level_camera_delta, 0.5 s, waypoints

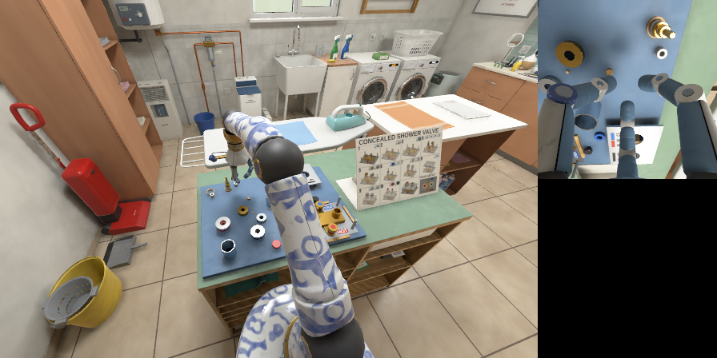R -118 555 606, -2 100 4, 24 -4 97, 29, tips 0 -22 147, 20 11 147, -19 11 147. Base. Camera 686, 0 68 73, 100 0 0

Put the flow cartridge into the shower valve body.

R433507535503487500501t500500500i500500500m500500500 B500500500
